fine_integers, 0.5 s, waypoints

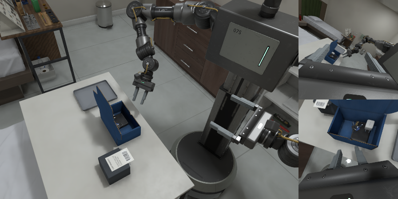R 425 -355 132, 60 15 -78, 25 -97 0, 40. L 522 114 509, 0 -100 -7, -97 -2 25, 110. Base. Camera 1019 223 1014, -53 -44 -72, -68 73 5
42496,-35464,13209,-28715,-3635,-9984,3972,52185,11384,50886,13769,-10613,9931,11000,0,0,0

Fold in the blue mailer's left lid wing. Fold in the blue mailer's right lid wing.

42792,-35595,12965,-28744,-3619,-9906,3972,52773,11165,50643,13782,-10590,9882,11000,3321,-272,-1717
